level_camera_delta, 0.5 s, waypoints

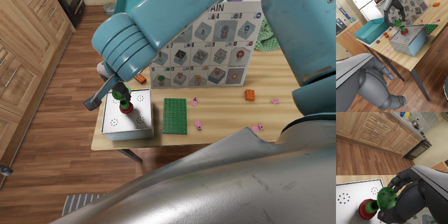R -142 323 236, 0 100 2, -68 -1 73, 51, tips 14 13 124, 24 78 125, 6 80 125. L -378 327 -13, 18 98 -7, -29 -2 -96, 28, tips 15 -17 124, 15 -77 126, 7 -43 74. Base. Camera 489, 0 89 46, 100 0 0

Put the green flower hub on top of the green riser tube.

R501504488500501501486t501514498i499494500m501493499 L500500500t499500500m500500500
